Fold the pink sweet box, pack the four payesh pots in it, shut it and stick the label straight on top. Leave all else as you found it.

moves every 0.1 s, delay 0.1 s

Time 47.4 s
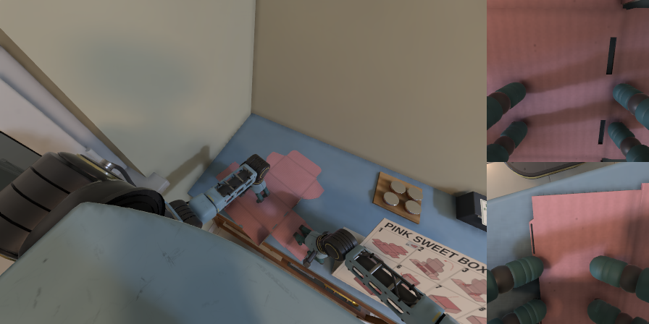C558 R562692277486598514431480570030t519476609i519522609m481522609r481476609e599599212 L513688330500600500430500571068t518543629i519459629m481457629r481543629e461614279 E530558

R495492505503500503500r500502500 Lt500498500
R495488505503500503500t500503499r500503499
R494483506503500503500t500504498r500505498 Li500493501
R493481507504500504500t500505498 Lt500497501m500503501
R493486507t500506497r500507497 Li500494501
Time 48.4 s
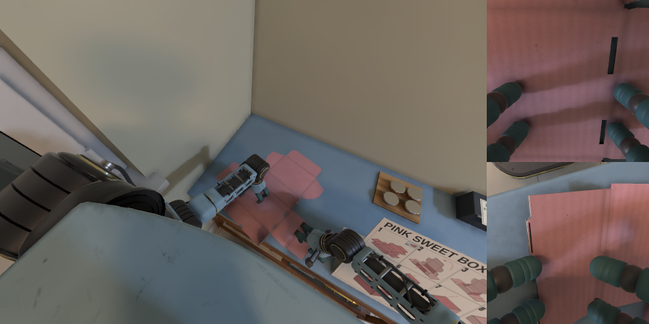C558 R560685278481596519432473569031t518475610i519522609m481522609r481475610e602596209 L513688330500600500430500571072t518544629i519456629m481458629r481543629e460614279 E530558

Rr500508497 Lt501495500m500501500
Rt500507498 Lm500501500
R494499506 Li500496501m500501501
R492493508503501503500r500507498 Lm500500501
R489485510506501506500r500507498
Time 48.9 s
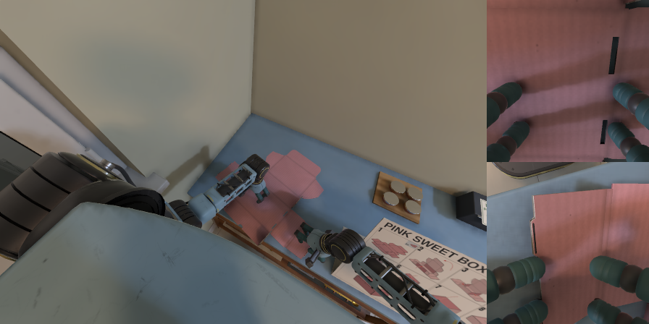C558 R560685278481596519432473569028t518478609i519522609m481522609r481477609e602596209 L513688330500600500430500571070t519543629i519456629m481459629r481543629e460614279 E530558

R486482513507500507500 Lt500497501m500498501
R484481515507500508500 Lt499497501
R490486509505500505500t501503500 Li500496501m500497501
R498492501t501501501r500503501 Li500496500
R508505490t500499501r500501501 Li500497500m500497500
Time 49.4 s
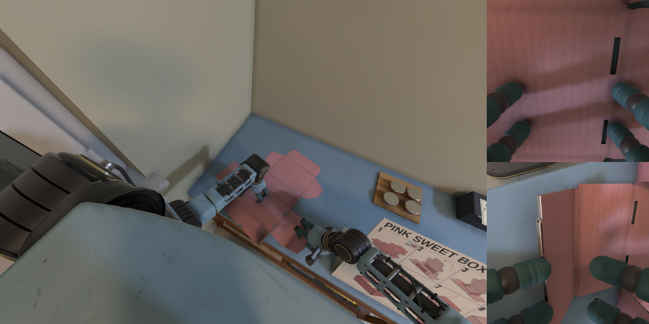C558 R557678281474593526435463567024t519482607i519522609m481522609r481482607e604594207 L513688330500600500430500571069t519542629i519456629m481459629r481543629e460614279 E530558

R515517483500500500500t500498501r500500501 Lm500497500
R515531483t500498501r500497501 Lt500499500i500499500m500497500
R512539488t500497501r500495501
R506532494 Lt499500500
R502519498t500498501r500497501 Li500499500
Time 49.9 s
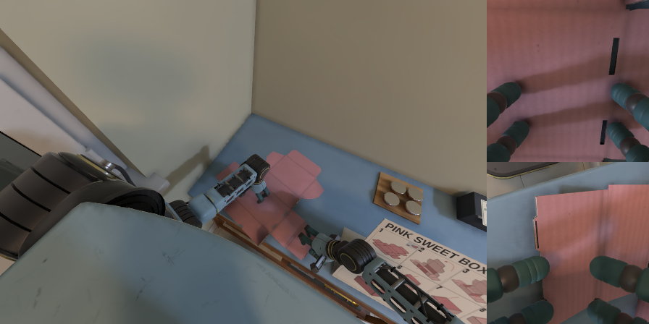C558 R562686276474593527435462566026t519480609i519522609m481522609r481481608e604594204 L513688330500600500429500571070t519541629i519455629m481459629r481543629e461614278 E530558

Li500499500m500496500
Rt500499500 Li500501500r500501500
Lt500501501m500495501
R500500501
R498500502 Lm500494501
R495501505
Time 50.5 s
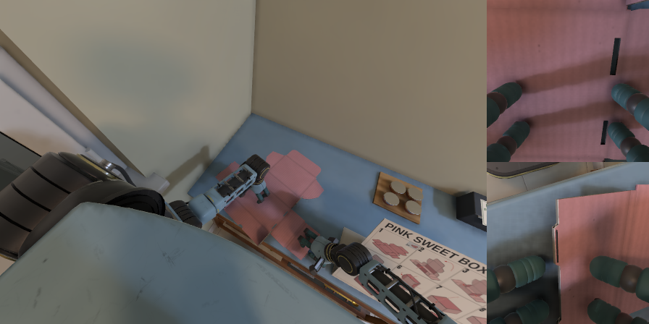C558 R563691275474593527435463566028t519478609i519522609m481522609r481478609e603596204 L513688330500600500429500571070t518542629i519456629m481459629r481543629e461614278 E530558

R492501508500500501500
R491500509502500502500 Li500501500m500492500r500499500
R493496508503500503500 Lt500501500m500492500
R495488506 Lm500492500
R495481505502500502500 Lm500491501
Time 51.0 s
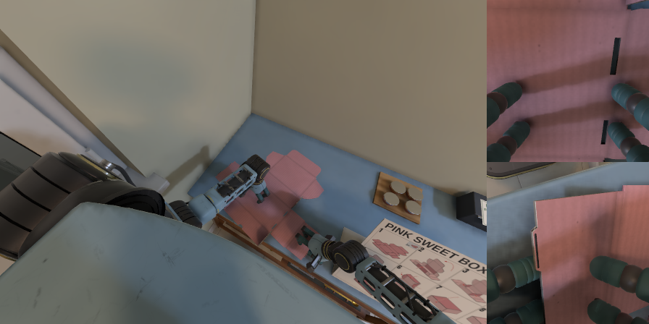C558 R560691277473592528436461566028t519478609i519522609m481522609r481478609e602597205 L513688330500600500429500571069t518542629i519456629m481459629r481543629e461614278 E530558

R494476507502500502500 Li500502501
R491475509503500503500
R489475512503500503500 Lt500502501m500490501
R488474513504500504500
R488471513505500505500 Lm500489501
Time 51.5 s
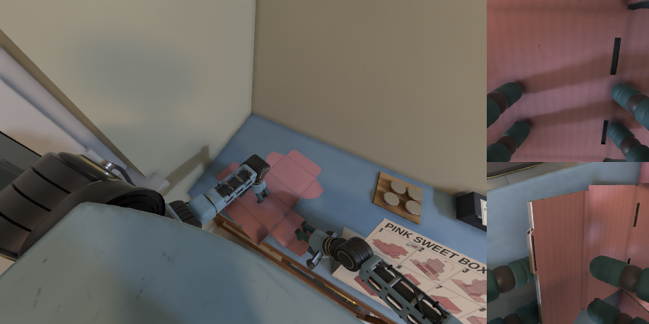C558 R557682281469590532437456564029t519477609i519522609m481522609r481477609e604594204 L513688330500600500429500571069t518542629i519456629m481459629r481543629e460614278 E530558

R487469514506500506500
R485469515505500506500 Li500502500m500490500
R483470518505500505500
R479471522504500505500r500500499 Li500503500m500489500
R476474525504500504500
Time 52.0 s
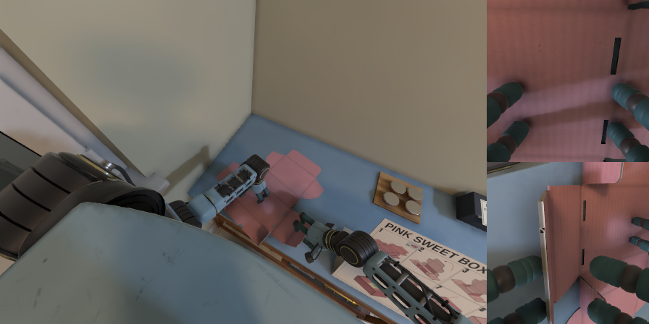C558 R552669286463585538441447561029t519477609i519522609m481522609r481477609e605593204 L513688330500600500429500571069t518542629i519457629m481458629r481543629e460614278 E530558

R472477529 Lt500502500
R469482532
R466487534 Lt500503500
R465493536e479514537
R464500536 Lm500489499
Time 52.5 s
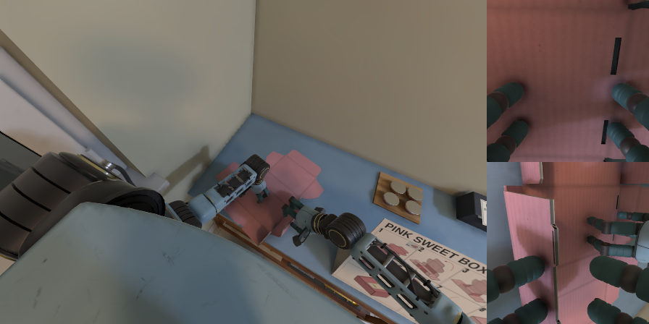C558 R541660298460582541443443559029t519477609i519522609m481522609r481477609e601597212 L513688330501600500429500571069t519542629i519457629m481458629r481543629e460614278 E530558

R467505534500500499500t499501500
R473508527498500498500
R479512521497500496500t499500500 Lm500499500
R484517516495500495500 Lm500507501
R489511510495500495500 Lm500509501
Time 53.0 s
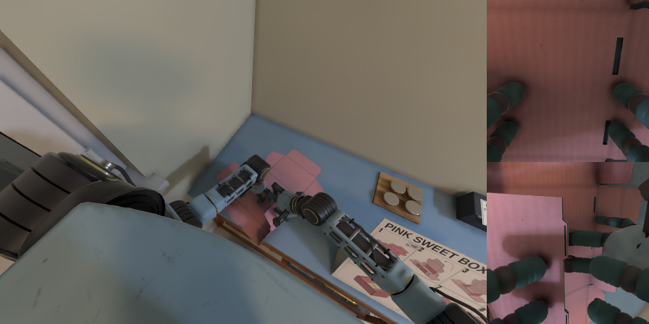C558 R528662310462583539442445560028t518478609i519522609m481522609r481477609e591602227 L513688329500600500429500571069t519544629i519458628m481448629r481543629e461614278 E530558

R495492504 Li500501501m500508500r500499501
R503472497 Lt501501501m500509500
R512457489 Lm500509500
R515459486 Lm500508500
R511472489 Lm500507500
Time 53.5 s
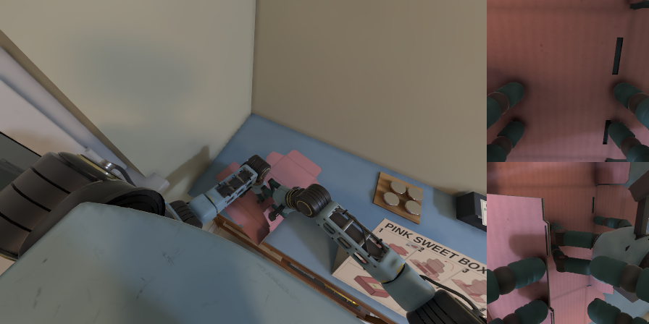C558 R528658311465587536440450562028t518478609i519522609m481522609r481477609e591601230 L514688329500600500430500571069t519544629i519458629m481455629r481544629e461614278 E530558

Rt501500500 Li500500501r500498500
Lt500500501
Lt500499500
hold
Li500500502m500503501
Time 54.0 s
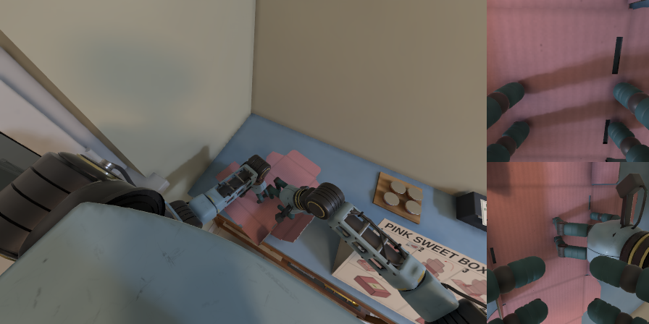C558 R530651308465587536440450562028t519478609i519522609m481522609r481477609e595599227 L513688329500600500430500571069t519543629i519458629m481459628r481543629e461614278 E530558

hold
R498505502496500496500t500492506i500509506m500509506r500492506 L491503500t500495491i500505492m500505491r500494491
R495517505489500489500t500482516i500521520m500521520r500480520 L476492500i500505491m500504491r500495491
R492528507482500482500t500484517 L460484498t500495491m500503491r500495491
R489536508477500477500t500490513 L448484493501501500500t500494493i500505493m500504493r500495493e460502478
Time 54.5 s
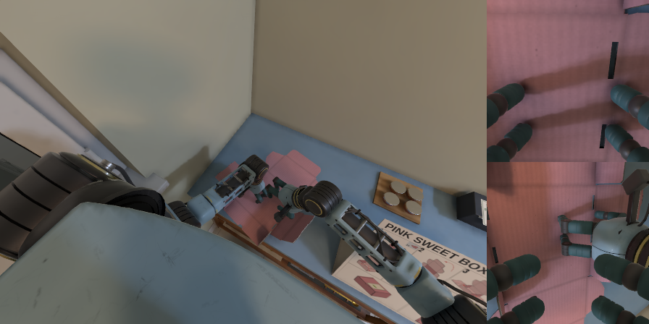C558 R530652308469589532438455564043t519470616i519529615m481529615r481471615e592599230 L511688329500600499430500571062t519539623i519461624m481463624r481538624e458615277 E530558

R489539506477500477500t500495506m500505505 L445491486t500493494i500506494m500506494r500494494e459500474
R491540505481500480500t500497503 L451497478t500492494i500506494m500507494r500493494
R494541504486500485500 L464499477t499494495i500507494m500506494r500494494
R498541502491500490500 L479499483t500496496i500505495m500505495r500495495
R500541500 Lt500497497i500504496r500496496
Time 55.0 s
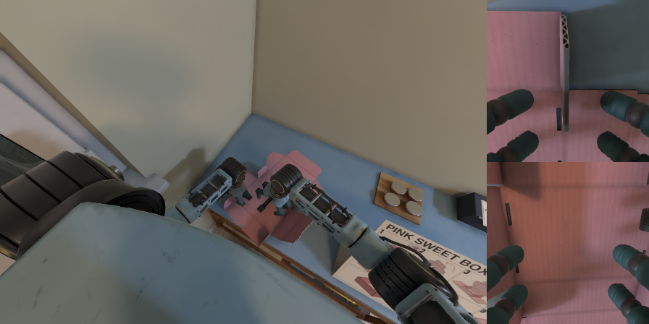C558 R528667310494600506430491571069t519458629i519543629m481543629r481457628e575598248 L494684324500600500430500572046t519530614i519468616m481469615r481531615e443615266 E530558

R501541499 Lt500497497i500503497m500503497
R500538499 Lt500497498i500503498m500503498r500497498
R500531499 Lt500496499i500503498m500503498r500497498
R500523499 Lt500495500i500503498m500504499r500496499
R501517498 Lt500495499i500503498r500496499
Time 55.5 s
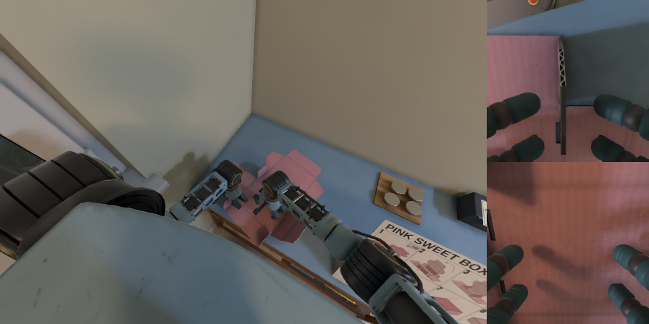C558 R527685311500600499430500571070t519457629i519543629m481543629r481457629e563599251 L489684321500600500430500572033t519524609i519474611m481475610r481525610e441614264 E530558

R501512498 Lt500495500i500503499m500505500r500495500
Lt500495500i500505500m500505500r500495500
Lt500495500i500505500m500505500r500495500
Rm500501501 Lt500495500i500505500m500505500r500495500
Ri500500501r500500501 Lt500495500i500505500m500505500r500495500
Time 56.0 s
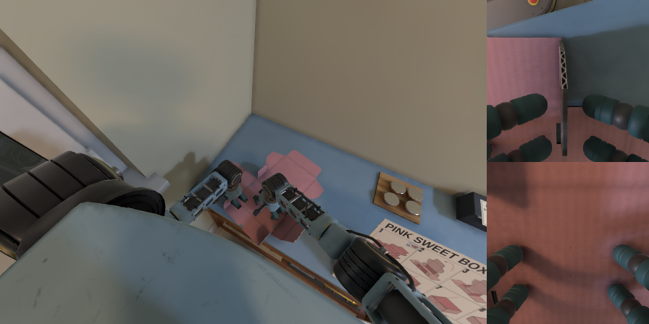C558 R527688312500600500430500571070t519457629i519543628m481542628r481457628e560599252 L490684322500600500430500572021t519516609i519479609m481481609r481519609e441615265 E530558

Lt500495500i500505500m500505500r500495500
Ri500500501 Lt500495500i500505500m500505500r500495500
Lt500495500i500505500m500505500r500495500
Rt499500501 Lt500495500i500505500m500505500r500495500
Lt500495500i500505500m500505500r500495500
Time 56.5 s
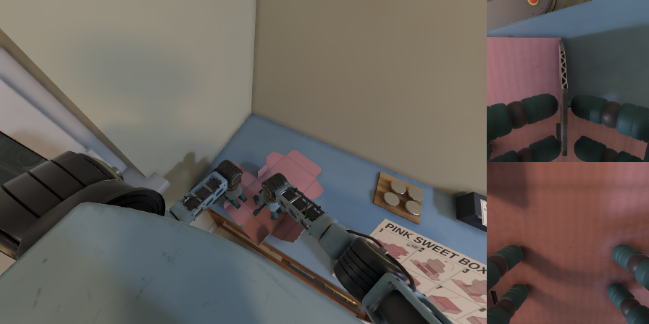C558 R527688312500600500430500571070t519457629i519543629m481542629r481457629e560599252 L490684322500600500430500572006t519509609i519486609m481488609r481512609e441615265 E530558

Rt499501501m500502501 Li500505500m500505500r500495500
Ri500500501 Lt500500499i500500499m500505500r500495500
L502500500t500497497i500505496m500505496r500496496
L506499500t500493494i500511491m500509491r500491491
L510497502t500490491i500516487m500513486r500487486
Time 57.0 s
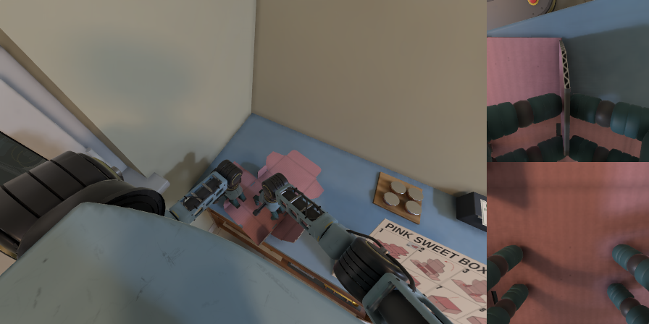C558 R527688312500600500430500572070t519457629i519543629m481542629r481457629e560599252 L490684322500600500430500572000t519506609i519489609m481493610r481507610e441615265 E530558

L513495506t500491492i500514488m500512488r500488488
L515495511t500491493i500514489m500512490r500488490
L517496516
Rm500503501 L520499519
Rm500503500 L521503521m500512490
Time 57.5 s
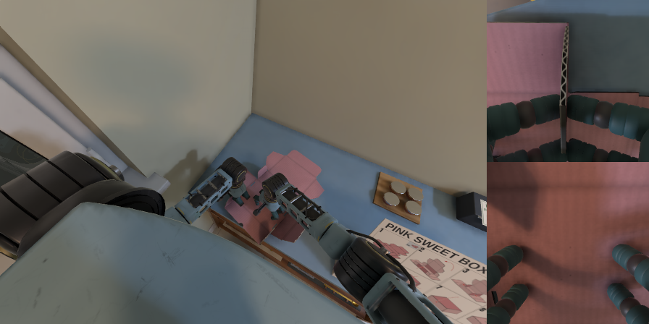C558 R528688312500600500430500572070t518457629i519543629m481542629r481457629e561599253 L494682324500600500430500572000t519504607i519491608m481495607r481505607e445615268 E530558

L521507520
L519511519
L517514516
Rt500501500r500499500 L514515513
L511515510
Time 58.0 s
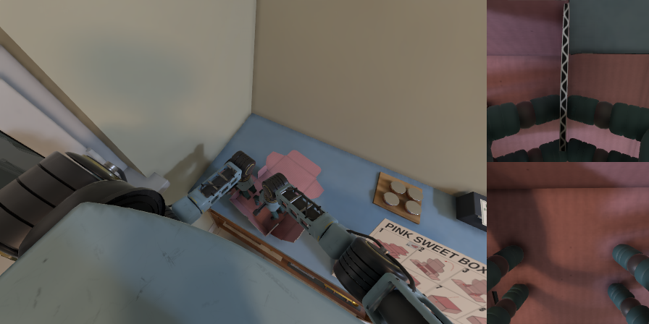C558 R527688312500600500430500572070t518457629i519543629m481543629r481458629e560599253 L501685331499600500430500572000t519504607i519491608m481495607r481505607e452615276 E530558

L508514507
L505511505
hold
Rr500499501
Ri500499500
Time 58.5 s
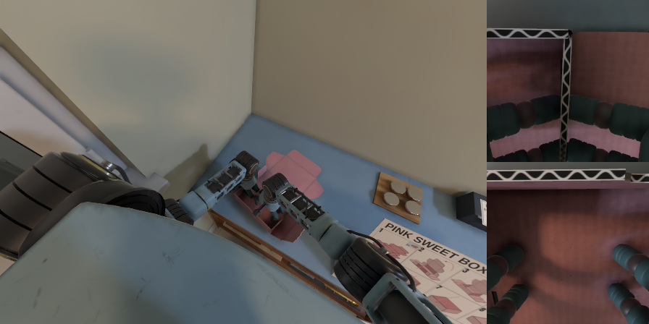C558 R527688312500600500430500572070t518457629i519543629m481543629r481458629e560599252 L504689334499600500430500572000t519504607i519491608m481495607r481505607e455615279 E530558

Rt500500501
hold
Lt500493496i500512491m500510492r500490492
Rm500503500r500499501 Lt500497498i500505497m500504497r500496497
Lt500501500i500499500m500499500r500501500
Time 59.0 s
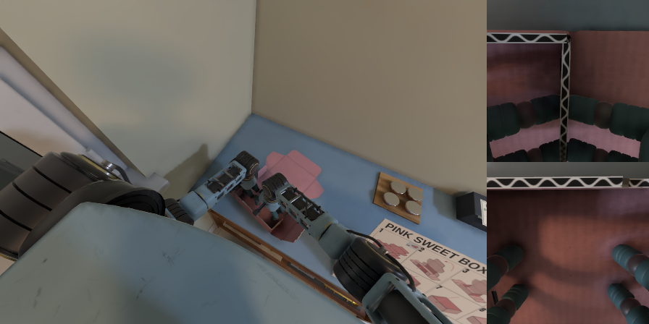C558 R527688312500600500430500572070t518457629i519543629m481543629r481457629e560599252 L504689334500600500430500572000t519504607i519491608m481495607r481505607e456615279 E530558

Lt500503500i500497500m500497500r500503500
Lt500505500i500495500m500495500r500505500
Lt500517501i500485501m500486501r500514501
L501501500t500516501i500483501m500486501r500514501
Lt500512501i500482501r500511501
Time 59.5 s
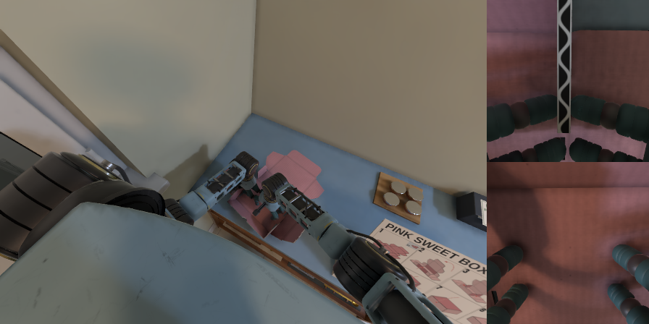C558 R527688312500600500430500572070t518457629i519543629m481543629r481457629e560599252 L504689334500600500430500572008t519511608i519487608m481489608r481511607e455615279 E530558

Rt500501500r500498500 Li500484500m500493501r500506501
Li500485500m500495501
Lm500496501
Lm500496500
Ri500501500m500499500 L506496499i500489499
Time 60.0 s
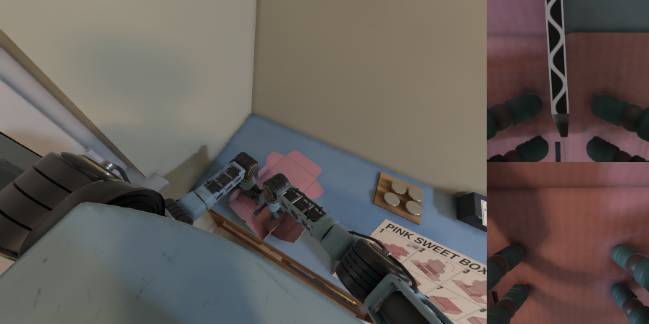C558 R528688311499600500430499572068t519458629i519542629m481545629r481458629e562599251 L503690334500600501431499572031t519523609i519475609m481478609r481522609e455615279 E530558

Rt500500501 L513489507i500489500
L523481517m500498500
Rt500499501m500499500r500497501 L532476526
Ri500502500 L535477529
Ri500503500 L533480533i500499499m500501500
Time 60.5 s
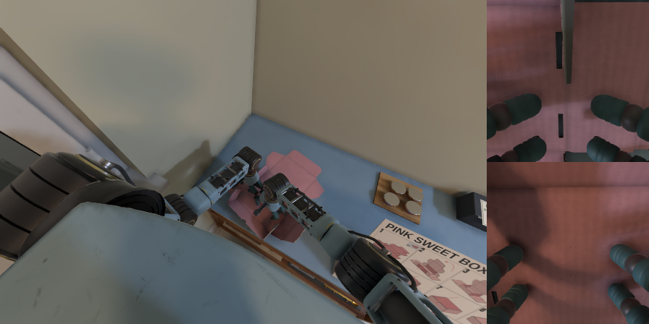C558 R527688312499600500430500572068t519457629i519541629m481543629r481457629e561599252 L509686339501600500431500572032t519523609i519475610m481476609r481522609e459613283 E530558

L531482533i500502499m500502500
Ri500504500 L523487525
Li500502500
hold
Ri500505500
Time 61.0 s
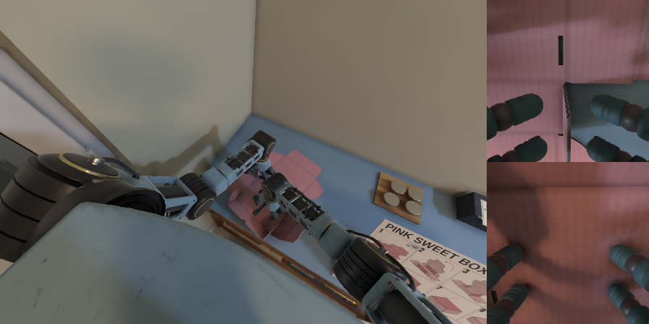C558 R527688312500600500430500572068t519457629i519541629m481543629r481457629e560599252 L519680349500600500430500572030t519523609i519476609m481477609r481522609e470608294 E530558

hold
Ri500506500
Ri500505501
hold
L501501500
hold
Rm500501501
L501501500
Rt500501500r500499500
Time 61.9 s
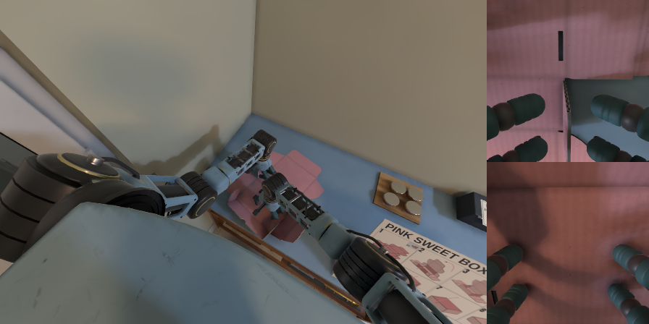C558 R527688312500600500430500572070t519457629i519543629m481543629r481457629e560599252 L520679350500600500430500572029t519523609i519477609m481477609r481522609e470607295 E530558

hold
hold
Rt499501500 Lt500495506i500504503m500504503r500496503
hold
Rm500502501 Lt500494506
Ri500503501r500499501 Lt500494505i500504503m500504503r500496503
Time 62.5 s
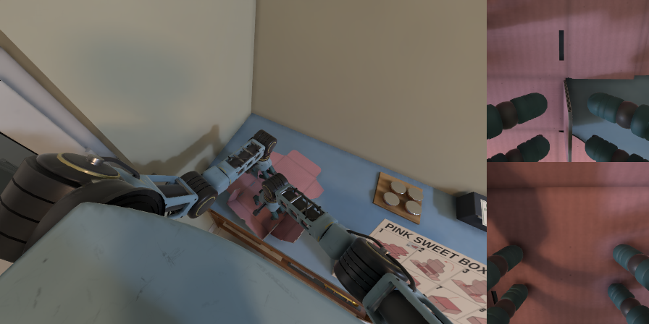C558 R527688312500600500430500572070t518457629i519543629m481543629r481457629e560599252 L520680350500600500430500572024t519520613i519479611m481479611r481520611e470607295 E530558

Rt500501501 Lt500494504i500504502m500504502r500496502
Rm500502500 Lt500497505i500504502m500504502r500496502
Lt500501505i500504502m500504502r500496502
Ri500502500 Lt500504506i500504502m500504502r500496502
Lt500506506i500504502m500504502r500496502
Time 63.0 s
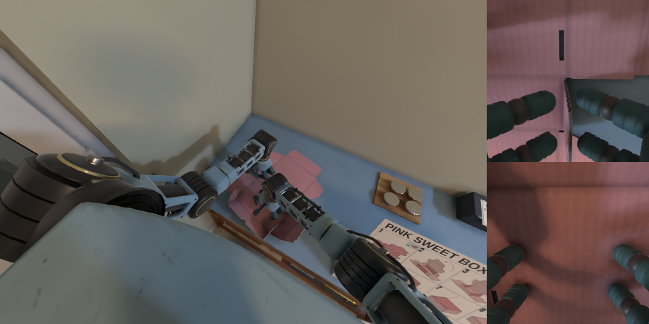C558 R527688312500600500430500572070t518457629i519543629m481543629r481457629e560599252 L520680350500600500430500572013t519514621i519484614m481485614r481515614e470607295 E530558

Lt500507506i500504502m500505502r500495502
Lt500508505i500504502m500504502r500497502
Lt500508504i500502502m500502502r500499502
Lt500506503i500500503m500499503r500501503
Lt500504502i500499503m500498503r500502503
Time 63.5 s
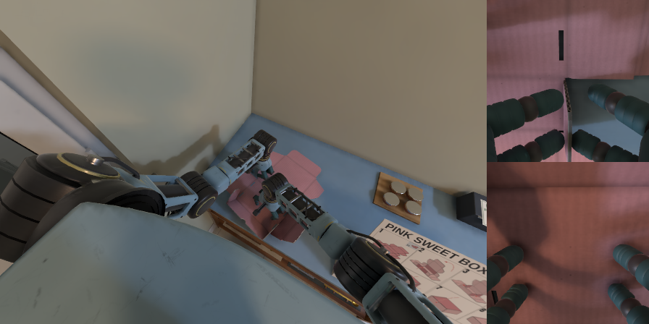C558 R527688312500600500430500572070t518457629i519544629m481543629r481457629e560599252 L520680350500600500430500572018t518523629i519489617m481490617r481510617e470607295 E530558

Ri500501500 Li500498503m500505501r500495501
Rt500500501 Li500497503m500505501r500495501
Li500497503m500505501r500495501
R501509498500500500500 Li500497503m500505501r500495501
L500500500i500497503m500505501r500495501
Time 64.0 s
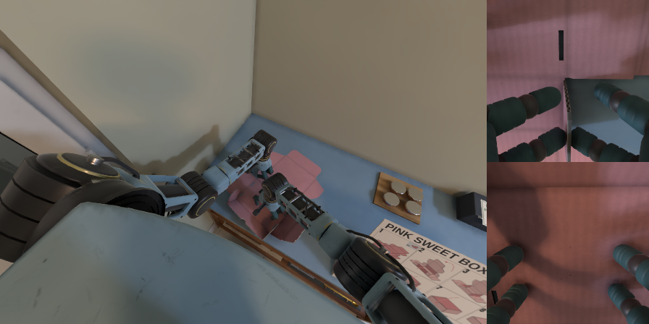C558 R527688312500600500430500572070t518457629i519543629m481543629r481457629e560599252 L520679350500600500430500572025t518529631i519487621m481492620r481508620e470607295 E530558

Rt501500500 Li500497503m500505501r500495501
Ri500501501 Li500497503m500505501r500495501
Rr500500501 Li500497503m500505501r500495501
Rr500501500 Li500496503m500505501r500495501
hold
